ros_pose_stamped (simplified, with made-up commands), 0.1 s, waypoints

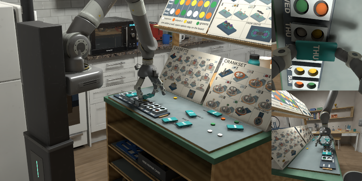R 528 10 83, 0 0 -100, 100 -9 0, 67, tips 0 -48 175, 30 96 176, 0 43 175, -30 96 175. Base. Camera -734 -1243 702, 65 69 -32, 73 -68 0
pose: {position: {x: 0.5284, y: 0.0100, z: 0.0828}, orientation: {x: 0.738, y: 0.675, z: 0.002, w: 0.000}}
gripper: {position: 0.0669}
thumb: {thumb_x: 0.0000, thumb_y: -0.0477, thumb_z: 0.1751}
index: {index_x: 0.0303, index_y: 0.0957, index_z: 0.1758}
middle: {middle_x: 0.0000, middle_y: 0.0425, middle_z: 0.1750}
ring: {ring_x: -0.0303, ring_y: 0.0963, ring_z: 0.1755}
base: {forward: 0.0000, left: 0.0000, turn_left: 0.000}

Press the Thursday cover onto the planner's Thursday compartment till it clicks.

pose: {position: {x: 0.5167, y: 0.0309, z: 0.0823}, orientation: {x: 0.755, y: 0.655, z: 0.000, w: -0.004}}
gripper: {position: 0.0526}
thumb: {thumb_x: 0.0000, thumb_y: -0.0186, thumb_z: 0.1686}
index: {index_x: 0.0303, index_y: 0.0953, index_z: 0.1760}
middle: {middle_x: 0.0000, middle_y: 0.0010, middle_z: 0.1594}
ring: {ring_x: -0.0303, ring_y: 0.0949, ring_z: 0.1767}
base: {forward: 0.0008, left: 0.0000, turn_left: -0.001}
